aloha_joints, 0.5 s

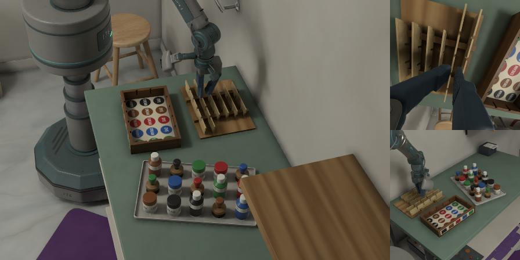R joints 22 56 80 0 45 -139, 633 -247 90, -1 0 -100, -89 -45 0, 10. Torso joints 277. Base. Camera 953 -1712 1432, -16 68 -72, 96 26 4
[0.389, 0.969, 1.393, -0.002, 0.781, -2.430, 0.12, 0.277, 0.000, 0.000, 0.000]

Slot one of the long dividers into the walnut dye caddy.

[0.384, 1.005, 1.373, -0.002, 0.766, -2.514, 0.12, 0.277, 0.000, 0.000, 0.000]
